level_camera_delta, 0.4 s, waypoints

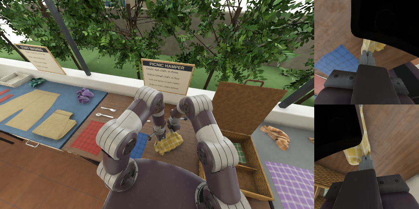R 120 761 402, -1 100 0, -50 0 87, 2. L 14 762 336, 0 100 0, 50 0 -86, 4. Base. Head 15 48. Camera 878, 0 75 67, 100 0 0

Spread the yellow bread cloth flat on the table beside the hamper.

R482536529500500500498 L483536530500500500502
